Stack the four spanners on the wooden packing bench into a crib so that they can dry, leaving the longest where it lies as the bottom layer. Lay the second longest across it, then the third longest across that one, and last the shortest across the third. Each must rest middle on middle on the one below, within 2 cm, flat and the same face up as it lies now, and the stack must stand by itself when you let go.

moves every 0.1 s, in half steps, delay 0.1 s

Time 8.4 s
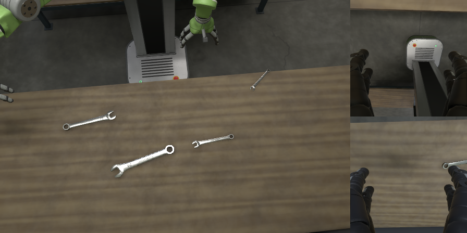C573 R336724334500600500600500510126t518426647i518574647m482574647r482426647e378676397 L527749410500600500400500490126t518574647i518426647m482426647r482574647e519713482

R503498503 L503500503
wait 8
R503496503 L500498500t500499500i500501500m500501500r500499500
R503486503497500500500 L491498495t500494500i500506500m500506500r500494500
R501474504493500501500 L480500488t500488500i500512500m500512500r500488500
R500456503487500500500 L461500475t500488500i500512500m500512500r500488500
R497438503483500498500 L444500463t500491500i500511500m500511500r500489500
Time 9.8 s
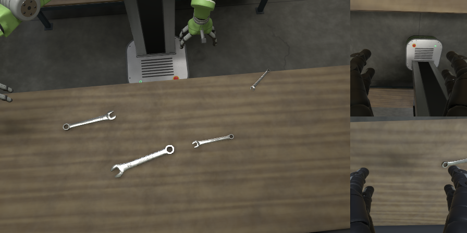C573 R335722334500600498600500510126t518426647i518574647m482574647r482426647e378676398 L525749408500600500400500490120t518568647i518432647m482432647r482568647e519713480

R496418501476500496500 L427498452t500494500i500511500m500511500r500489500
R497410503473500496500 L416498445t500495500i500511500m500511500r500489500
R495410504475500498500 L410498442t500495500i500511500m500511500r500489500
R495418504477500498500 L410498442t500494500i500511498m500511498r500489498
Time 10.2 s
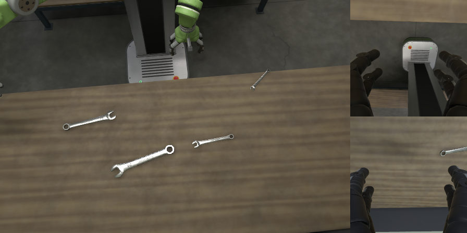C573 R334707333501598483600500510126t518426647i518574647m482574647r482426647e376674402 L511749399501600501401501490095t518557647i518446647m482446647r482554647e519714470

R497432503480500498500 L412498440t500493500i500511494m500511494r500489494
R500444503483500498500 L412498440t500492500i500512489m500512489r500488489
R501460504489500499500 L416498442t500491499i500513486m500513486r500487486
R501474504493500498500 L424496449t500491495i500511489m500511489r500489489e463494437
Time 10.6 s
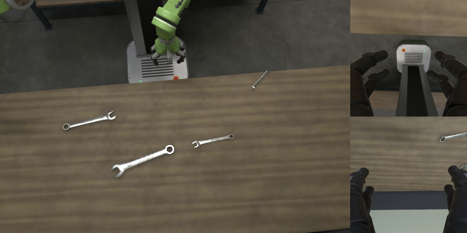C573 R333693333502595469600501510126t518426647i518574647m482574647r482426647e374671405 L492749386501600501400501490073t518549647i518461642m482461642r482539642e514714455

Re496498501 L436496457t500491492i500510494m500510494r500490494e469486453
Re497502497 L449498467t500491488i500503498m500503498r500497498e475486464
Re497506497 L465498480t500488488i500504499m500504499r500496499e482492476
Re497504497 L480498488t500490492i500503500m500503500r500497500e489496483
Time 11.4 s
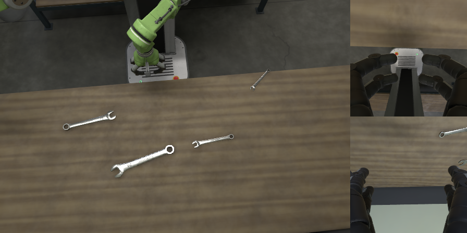C573 R333690333503594466600500510126t518426647i518574647m482574647r482426647e374671405 L475749375500600500400500490035t518527632i518476631m482476631r482524631e506710442

Lt500491495i500508497m500508497r500492497
Lt500499501i500494503m500494503r500507503
R504496505 L504498505r500506502
R505494506 Lt500502502
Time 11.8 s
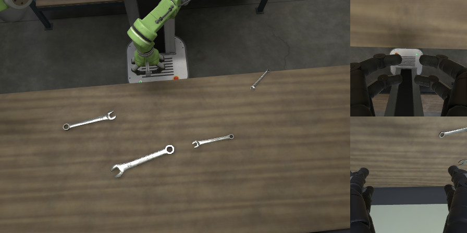C573 R333690333503594466600500510126t518426647i518574647m482574647r482426647e374671405 L475749375500600500400500490025t518522630i518481629m482481629r482519629e506710442

hold
hold
R503498503 Li500499500m500499500
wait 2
L503500500499498498500
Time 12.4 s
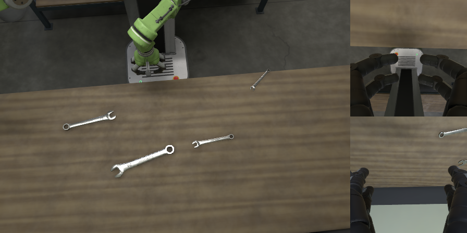C573 R333690333503594466600500510126t518426647i518574647m482574647r482426647e374671405 L475749375500600500400500490031t518524631i518476631m482476631r482524630e506710442

L507500496493498495500
L511500488490496490500
L516498482486492486500
Re503492503 L518496472482490484500
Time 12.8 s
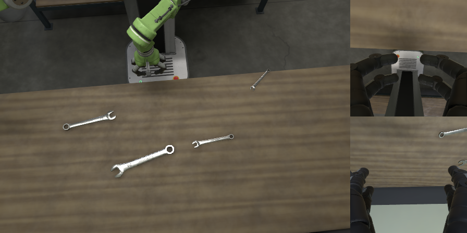C573 R333690333503594466600500510126t518426647i518574647m482574647r482426647e374671405 L477749373505600495401504488032t518524631i518476631m482476631r482524630e505711442

L520492465476488481500
L521486457470486476500
L521478449463486474500
L518468444456486474500
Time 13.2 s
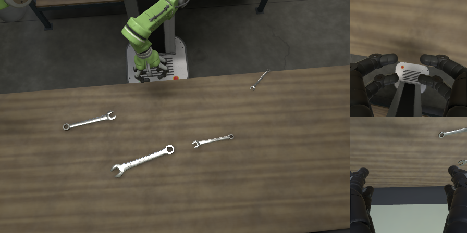C573 R333690333503594466600500510126t518426647i518574647m482574647r482426647e374670406 L480748366518597482403514479032t518524631i518476631m482476631r482524630e503713441

L513456440450486477500
L503442435441486479500
L491428432435490481500
L475410432428496484500
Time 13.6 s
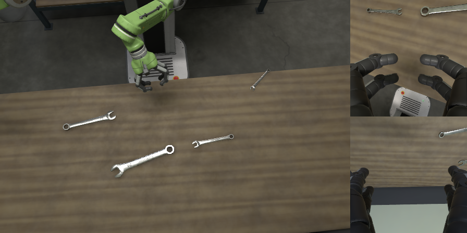C573 R333690333503594466600500510126t518426647i518574647m482574647r482426647e374670406 L483739352537581455409520463032t518524631i518476631m482476631r482524630e499717441

L458394436421502490500
L439382444418508495500
L425372453418516498500
L416366458420524501500
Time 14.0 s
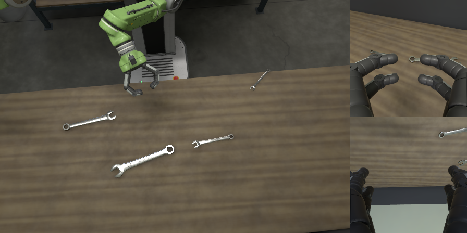C573 R333690333503594466600500510126t518426647i518574647m482574647r482426647e374670406 L473714336541540418410502456032t518524631i518476631m482476631r482524630e493721442

L413366458426530501500
L418370457433536501500
L420376457439540498500
L421386461445544496500
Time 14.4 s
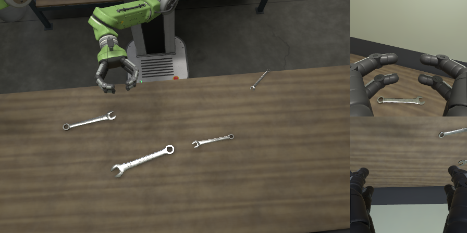C573 R333690333503594466600500510126t518426647i518574647m482574647r482426647e374670406 L457690327526500403404486474032t518524631i518476631m482476631r482524630e489722440

L416396471451548494500
L411410480460552492500
L404424491465556490500
L401442499471558487500
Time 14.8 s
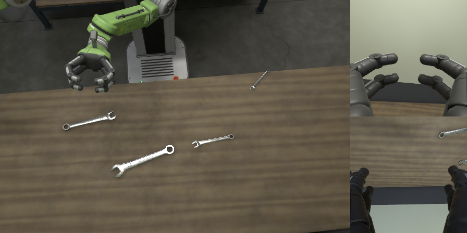C573 R333690333503594466600500510126t518426647i518574647m482574647r482426647e374670406 L439668320495468405401486510032t518524631i518476631m482476631r482524630e487720434

L401460506479558484500
L405478511488558479500
L413496514494558477500
L422514518500556474500
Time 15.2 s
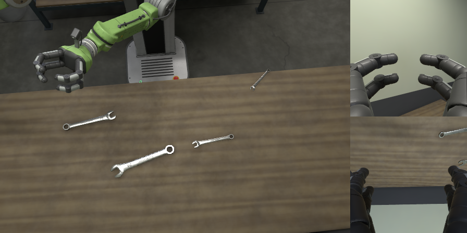C573 R333690333503594466600500510126t518426647i518574647m482574647r482426647e374670406 L414659321452458423414503552032t518524631i518476631m482476631r482524630e488708428

L432530518506552469500e509418480
L441542520512548467500
L455560514519542463500
L469562515522538464500
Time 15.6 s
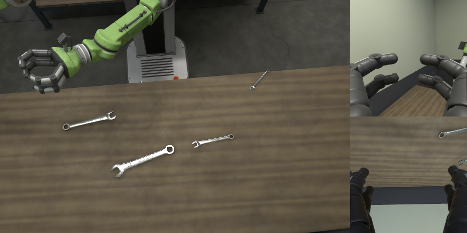C573 R334690334503594466600500510126t518426647i518574647m482574647r482426647e374670406 L401665325425471441435514575032t518524631i518476631m482476631r482524630e489697426

L483568514524532462500
L493568514525526461500
L506566511525522461500
L515566509524518462500
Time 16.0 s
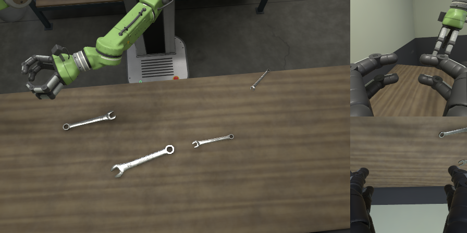C573 R333690333503594466600500510126t518426647i518574647m482574647r482426647e374670406 L395679327410500457458514589032t518524631i518476631m482476631r482524630e490686421

L522564508523514465500
L526558507522510467500
L531552506520506471500
L532544505517504473500
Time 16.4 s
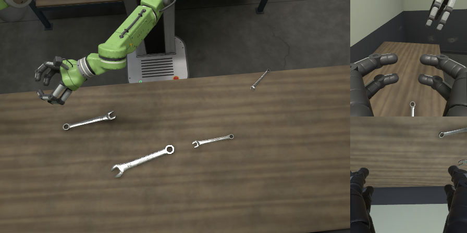C573 R333690333503594466600500510126t518426647i518574647m482574647r482426647e374670406 L398693329409528469470508595032t518524631i518476631m482476631r482524630e491683417

L531536506517502476500
L528530506513502479500
L524524504509500482500
L521518503507500486500
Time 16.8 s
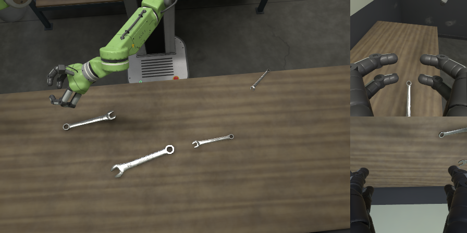C573 R333690333503594466600500510126t518426647i518574647m482574647r482426647e374670406 L404702329415546475472502596032t518524631i518476631m482476631r482524630e492681415

L515512503505500491500
L510504502
Le493558482
hold
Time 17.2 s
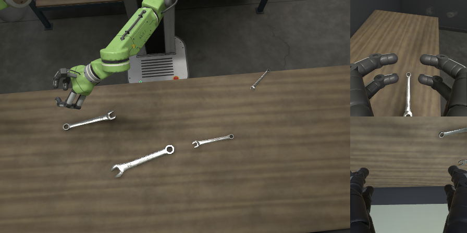C573 R333690333503594466600500510126t518426647i518574647m482574647r482426647e374670406 L407706329418553477473500596032t518524631i518476631m482476631r482524630e492680414

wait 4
L504496505
Le493560485
hold
Le492560484
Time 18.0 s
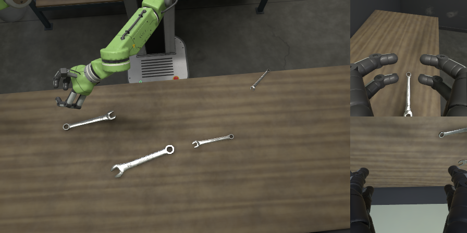C573 R333690333503594466600500510126t518426647i518574647m482574647r482426647e374670406 L407705329418553477473500596032t518524631i518476631m482476631r482524630e492680414

Le492560484
Le492560484
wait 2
R504500505 L503502503
R504506505e499510498 L503508503e498512494
R503516503e497520497 L501516504e498522494
R503526503e497528497 L501526504e496528495
R503534503e499534498 L503532503500500500500e498534494
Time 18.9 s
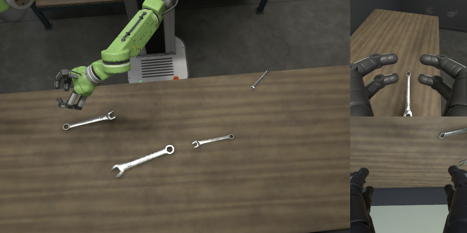C573 R333692333503594466600500510126t518426647i518574647m482574647r482426647e374672406 L407708329418553477473500596032t518524631i518476631m482476631r482524630e492683414

R503542503e499544498 L503542503e498542494
R503548503e497552497 L503550503e498548494
R503554503e499556498 L503554503e497552497
R504556505e499556498 L504556505e499552496
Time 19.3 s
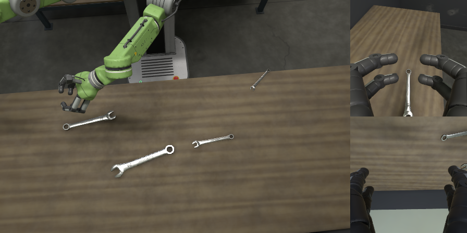C573 R333704333503594466600500510126t518426647i518574647m482574647r482426647e374684406 L407719329418553477473500596032t518524631i518476631m482476631r482524630e492694414

R504552505e499554498 L504552505e499550496
R503544503e497548497 L503546503e498546494
R503542503e497546497 L503544503e498546494
R503542503e499546498 L503544503e498546494
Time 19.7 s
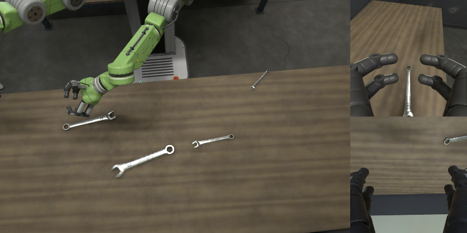C573 R333713333503594466600500510126t518426647i518574647m482574647r482426647e374692406 L407729329418553477473500596032t518524631i518476631m482476631r482524630e492702414

R503544503e499546498 L503544503e498546494
R503546503e499548498 L503544503e496544495
R503542503e499546498 L503542503e496544495
R504542505e499546498 L503544503e496544495
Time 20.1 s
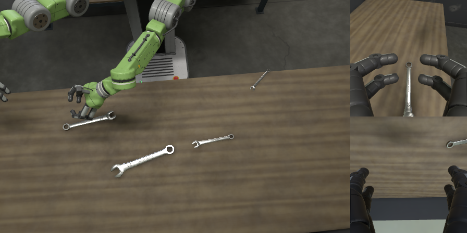C573 R333724333503594466600500510126t518426647i518574647m482574647r482426647e374704406 L407739329418553477473500596032t518524631i518476631m482476631r482524630e492714414

R504540505e499544498 L503542503e496542495
R503540503e499542498 L503540503e496540495
R503538503e497540497 L503538503e497540497
R503542503e499542498 L501540504e497542497
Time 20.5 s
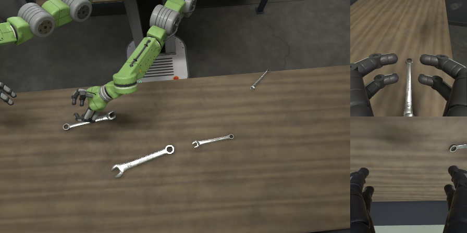C573 R334731333503594466600500510126t518426647i518574647m482574647r482426647e374711406 L407747329418553477473500596032t518524631i518476631m482476631r482524630e492720414

R503540503e499542498 L501540504e497540497
R503538503e499540498 L503538503e498538494
R503534503e497538497 L503536503e498536494
R503534503e499538498 L503534503e498536494
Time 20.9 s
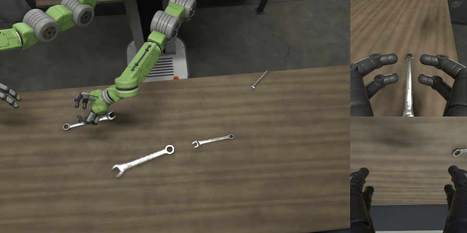C573 R334741333503594466600500510126t518426647i518574647m482574647r482426647e374721406 L407756329418553477473500596032t518524631i518476631m482476631r482524630e492731414

R503532503e499536498 L503534503e497536497
R503534503e499536498 L503536503e499536496
R503534503e499536498 L503534503e499534496
R503534503e499536498 L503534503e498534494
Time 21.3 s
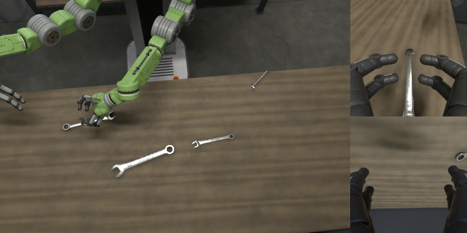C573 R334747333503594466600500510126t518426647i518574647m482574647r482426647e374727406 L407763329418553477473500596032t518524631i518476631m482476631r482524630e492736414

R503532503e499534498 L503532503e498534494
R503530503e499534498 L503532503e496532495
R503530503e499534498 L501530502e497530497
R501530504e499534498 L501530502e496530495
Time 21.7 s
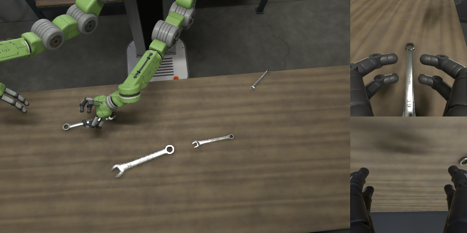C573 R334754333503594466600500510126t518426647i518574647m482574647r482426647e374734406 L407770329418553477473500596032t518524631i518476631m482476631r482524630e492743414

R501530504e499534498 L503532503e497532497
R503526503e499530498 L503528503e499532496
R503520503e499524496 L503520503e498528494
R503510503e499514496 L503510503e498518494
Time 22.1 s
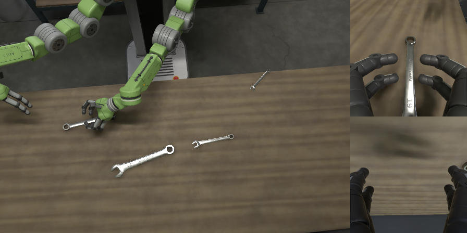C573 R334761334503594466600500510126t518426647i518574647m482574647r482426647e374740406 L407776329418553477473500596032t518524631i518476631m482476631r482524630e492750414

hold
hold
hold
hold
hold
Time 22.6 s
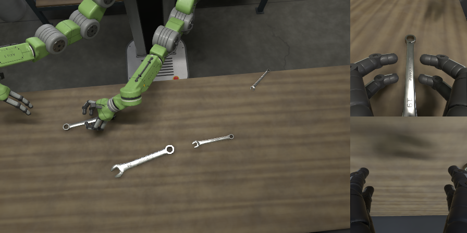C573 R334761334503594466600500510126t518426647i518574647m482574647r482426647e374742406 L407777329418553477473500596032t518524631i518476631m482476631r482524630e492752414

L497506503
Re499498498 L494512505e493514495
L491518505
L491522505
L495522504
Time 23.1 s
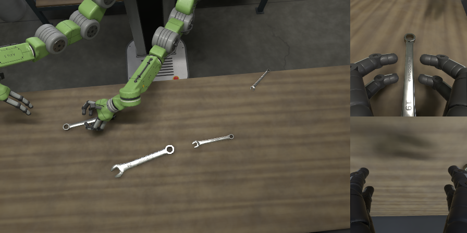C573 R334762334503594466600500510126t518426647i518574647m482574647r482426647e374742406 L406780330418553477473500596032t518524631i518476631m482476631r482524630e491755414

L498520504
L503514503
L503512503
L503508503
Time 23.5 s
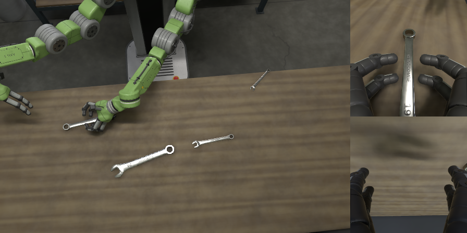C573 R334761334503594466600500510126t518426647i518574647m482574647r482426647e374742406 L405784330418553477473500596032t518524631i518476631m482476631r482524630e491757414

L503510503
L503510503502500499500
hold
hold
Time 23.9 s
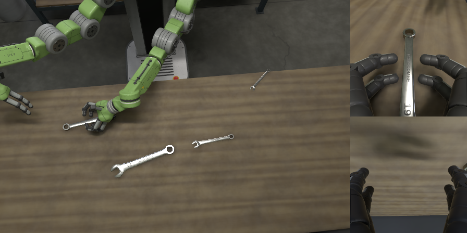C573 R334761334503594466600500510126t518426647i518574647m482574647r482426647e374742406 L405784330418553476473500596032t518524631i518476631m482476631r482524630e491757414

L503500503t500494500i500506500m500506500r500495501
L503492503t500489500i500511500m500511500r500489501e500500497
L503492503t500497499i500504499m500504499r500496499e499504496
L503492503t500493496i500512494m500512494r500488494
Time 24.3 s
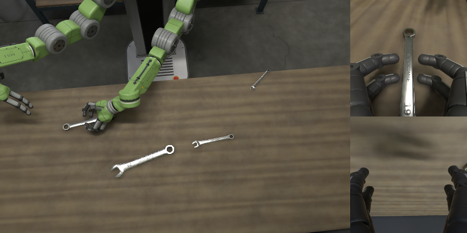C573 R334762334503594466600500510126t518426647i518574647m482574647r482426647e374742406 L405784330419553477473500596022t518519631i518480631m482480631r482520631e491757414

Lt500487491i500520486m500520486r500480486
Lt500482489i500525482m500525483r500475483
R503498503 Lt500488493i500518489m500524484
Lt500494498i500510495m500522486r500478486
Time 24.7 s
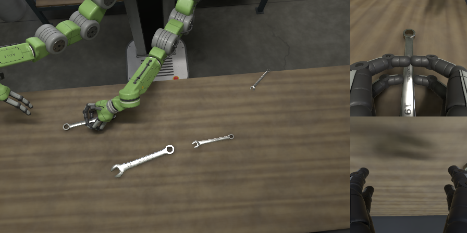C573 R334761334503594466600500510126t518426647i518574647m482574647r482426647e374742406 L405783330419553477473500596000t518508625i518495623m482485629r482515629e491757414

Lt500499501i500506498m500517490r500483490
Lt500502502i500500501m500512494r500489494
Lt500506503i500494503m500506498r500495498
Lt500509504i500488504m500500501r500501500
Lt500506502i500492503m500502499r500498499
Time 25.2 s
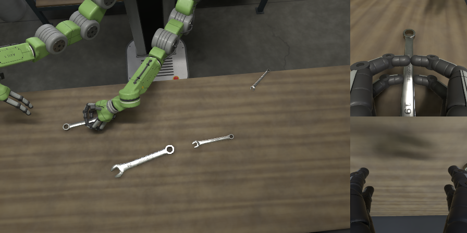C573 R334761333503594466600500510126t518426647i518574647m482574647r482426647e374742406 L405783330419553477473500596002t518511627i518493626m482485629r482515629e491757414

Lt500499499i500501499m500508496r500492496
Lt500491495i500512493m500514491r500486492
Lt500487493i500518489m500520487r500480488
Lt500491495i500513492
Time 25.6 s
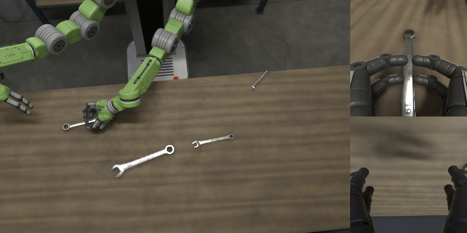C573 R334762333503594466600500510126t518426647i518574647m482574647r482426647e374742406 L405783330419553477473500596000t518510626i518494625m482485629r482515629e491757414

Lt500496498i500507497m500519488r500482489
Lt500500501i500502499m500514492r500486492
Lt500504503i500497502m500508496r500492496
Lt500508504i500490504m500502499r500499499
Lt500508504i500489505m500499500r500501500
Lt500502501i500496502m500505498r500496498
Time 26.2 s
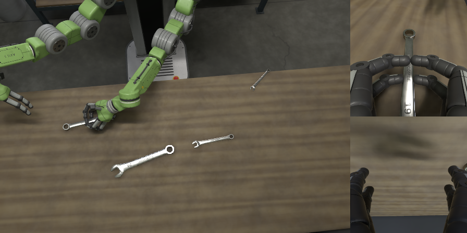C573 R334761334503594466600500510126t518426647i518574647m482574647r482426647e374742406 L405783330419553477473500596002t518511628i518493626m482485629r482515629e491757414

Lt500495497i500506496m500510494r500490495
Lt500492495i500512493m500513492r500487493
Lt500497498i500505497m500509495r500491496
Lt500507502i500492503m500500499r500500499
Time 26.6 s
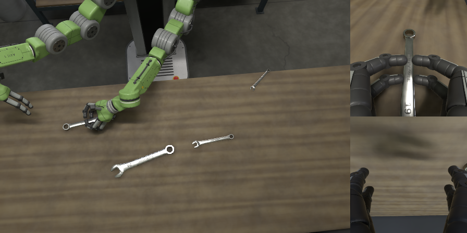C573 R334762333503594466600500510126t518426647i518574647m482574647r482426647e374742406 L405783330419553477473500596002t518510627i518492625m482485629r482515629e491757414

Lt500513505i500483507m500494502r500506502
Lt500512504m500492501r500508502
Lm500492502
Lm500496501r500504501
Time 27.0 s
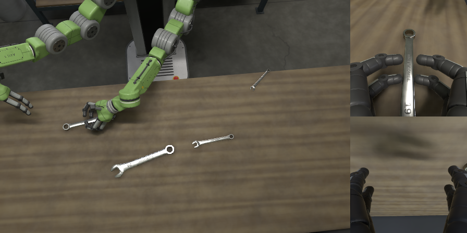C573 R334762333503594466600500510126t518426647i518574647m482574647r482426647e374742406 L405783330419553477473500596022t518520630i518482630m482481630r482519630e491757414

Lm500499500r500501500
Li500499500
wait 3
Lt500495500i500505500m500506500r500495500
Lm500510500
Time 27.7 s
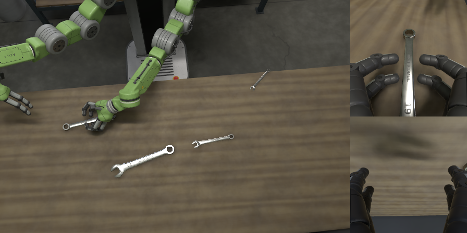C573 R334762333503594466600500510126t518426647i518574647m482574647r482426647e374742406 L405783330419553477473500596029t518523631i518478631m482477631r482523631e491757414

Lt500495500i500505500m500505500r500495500
Lt500497500i500505500m500505500r500495500
Lt500498500i500505500m500503500r500495500
Lt500498500r500495500
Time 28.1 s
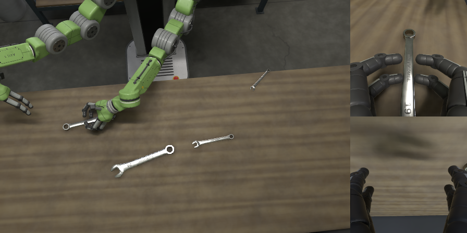C573 R334762333503594466600500510126t518426647i518574647m482574647r482426647e374742406 L405783330419553477473500596016t518517631i518485631m482485631r482516631e491757414

Lt500497500i500503500m500500499
Lt500501500i500501500m500502499r500498499
Lt500497498i500506497m500508496r500493496
Lt500493495i500512492m500515492r500486491
Lt500489493i500517489m500520488r500481488
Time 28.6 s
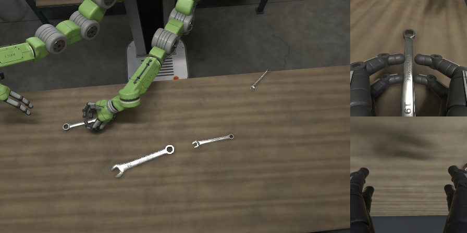C573 R334762334503594466600500510126t518426647i518574647m482574647r482426647e374742406 L405783330419553477473500596012t518516630i518488630m482485631r482515631e491757414

Lt500493495i500512492
Lt500498499i500504498m500517490r500483490
Lt500503504i500491506m500503500r500497499
hold
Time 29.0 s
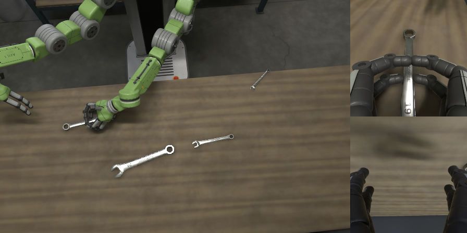C573 R334762333503594466600500510126t518426647i518574647m482574647r482426647e374742406 L405783330419553477473500596000t518509626i518497625m482485631r482515631e491757414

Lt500503504r500496499
Lm500504499
hold
Lm500505498r500495498
hold
Lm500506498r500494498
Lr500494497
Lm500506497r500493497
Lm500507497
Lr500492496
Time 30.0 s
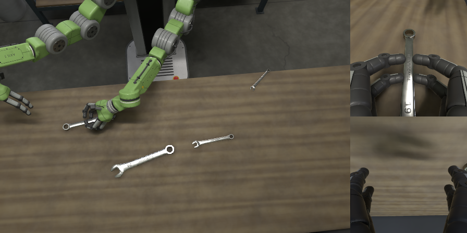C573 R334761334503594466600500510126t518426647i518574647m482574647r482426647e374742406 L405783330419553477473500596009t518513631i518488630m482485632r482515632e491757414

Lm500508496
hold
Lr500491496
Lm500509495
Lr500490495
hold
Lm500510495
Lr500489494
Lm500511494
Lr500488494
L501498502
Lm500512493r500488493
L501494502r500487493
L501492502
L501486502m500513492r500486492
L501482504
L501478504
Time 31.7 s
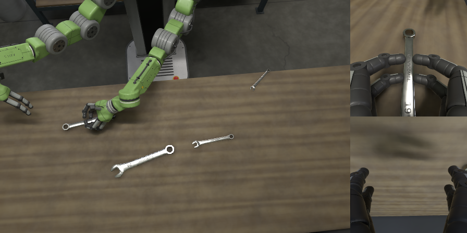C573 R333762333503594466600500510126t518426647i518574647m482574647r482426647e374742406 L405782330419553477473500596009t518513631i518488630m482485632r482515632e491757413

L503478503m500514492r500485492
L503476503r500485491
L503476503m500514491
L503482503m500515491r500484491
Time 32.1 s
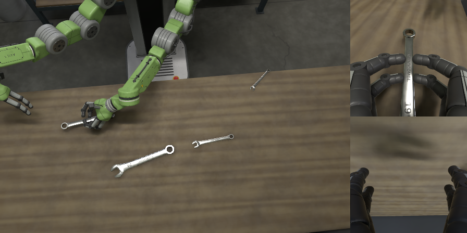C573 R334762333503594466600500510126t518426647i518574647m482574647r482426647e374742406 L405778330419553477473500596009t518513631i518488630m482485632r482515632e491755413

Lr500484490
L503496503m500515490
Lm500516490r500483490
hold
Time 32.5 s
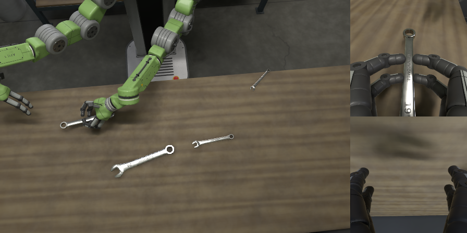C573 R334762333503594466600500510126t518426647i518574647m482574647r482426647e374742406 L405776330419553477473500596009t518513631i518488630m482485632r482515632e491754413

L501492502t500502500i500497500m500514490r500485490
L503482500
L505472491500494500500i500498500r500485489
L508468475500484500500m500514490
